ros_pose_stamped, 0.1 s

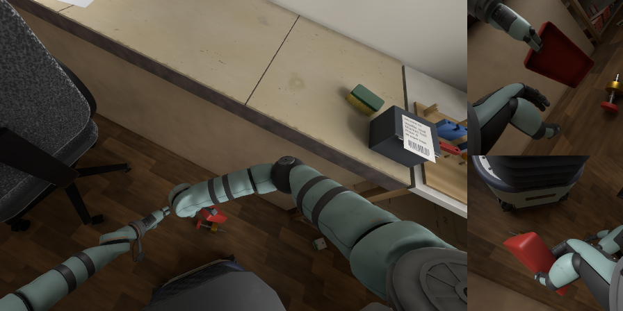R 451 -88 357, 33 -63 -70, -34 61 -71, 3, tips 12 28 103, 18 44 104, 5 43 102. L 461 68 269, 13 -23 -97, -49 83 -26, 35, tips 12 -15 104, 18 -63 105, 4 -63 105. Base. Head -22 36. Camera 318 -32 1056, 37 -30 -88, -33 -93 18
right_pose: {position: {x: 0.4514, y: -0.0877, z: 0.3567}, orientation: {x: -0.228, y: 0.893, z: -0.378, w: 0.088}}
right_gripper: {position: 0.0027}
right_thumb: {thumb_x: 0.0124, thumb_y: 0.0284, thumb_z: 0.1031}
right_index: {index_x: 0.0179, index_y: 0.0440, index_z: 0.1042}
right_middle: {middle_x: 0.0049, middle_y: 0.0435, middle_z: 0.1024}
left_pose: {position: {x: 0.4606, y: 0.0684, z: 0.2689}, orientation: {x: -0.258, y: 0.957, z: -0.127, w: 0.034}}
left_gripper: {position: 0.0351}
left_thumb: {thumb_x: 0.0124, thumb_y: -0.0155, thumb_z: 0.1042}
left_index: {index_x: 0.0179, index_y: -0.0631, index_z: 0.1054}
left_middle: {middle_x: 0.0037, middle_y: -0.0633, middle_z: 0.1051}
base: {forward: 0.0000, left: 0.0000, turn_left: 0.000}
head: {pan: -0.383, tilt: 0.627}

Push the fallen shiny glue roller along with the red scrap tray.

right_pose: {position: {x: 0.4523, y: -0.0876, z: 0.3561}, orientation: {x: -0.229, y: 0.893, z: -0.378, w: 0.087}}
right_gripper: {position: 0.0000}
right_thumb: {thumb_x: 0.0155, thumb_y: 0.0564, thumb_z: 0.0901}
right_index: {index_x: 0.0169, index_y: 0.0346, index_z: 0.1008}
right_middle: {middle_x: 0.0040, middle_y: 0.0317, middle_z: 0.0957}
left_pose: {position: {x: 0.4613, y: 0.0684, z: 0.2679}, orientation: {x: -0.258, y: 0.957, z: -0.127, w: 0.033}}
left_gripper: {position: 0.0354}
left_thumb: {thumb_x: 0.0126, thumb_y: -0.0159, thumb_z: 0.1042}
left_index: {index_x: 0.0179, index_y: -0.0626, index_z: 0.1051}
left_middle: {middle_x: 0.0037, middle_y: -0.0634, middle_z: 0.1052}
base: {forward: -0.0090, left: 0.0000, turn_left: 0.000}
head: {pan: -0.381, tilt: 0.628}
